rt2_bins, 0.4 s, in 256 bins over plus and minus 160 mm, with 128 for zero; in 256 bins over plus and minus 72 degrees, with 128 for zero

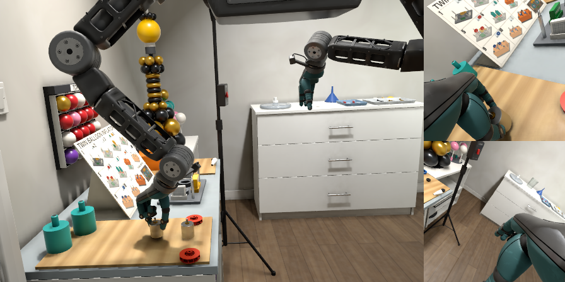R 370 -139 324, 0 0 -100, 100 -1 0, 96, tips 15 -12 123, 21 106 124, 4 106 125, -13 107 122. L 24 349 51, -1 0 -100, -48 -88 0, 17, tips 15 -25 124, 16 -70 125, 7 -43 68, -10 -41 59. Base. Camera -834 117 476, 97 7 -22, 6 -100 -6

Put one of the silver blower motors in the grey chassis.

0 128 128 128 128 128 128 0 128 128 128 128 128 128 128 128 128 128 128 128 198 124 151 123 131 135 249 128 128 128 128 128 128 128 128 125 128 127 126 128 128 128
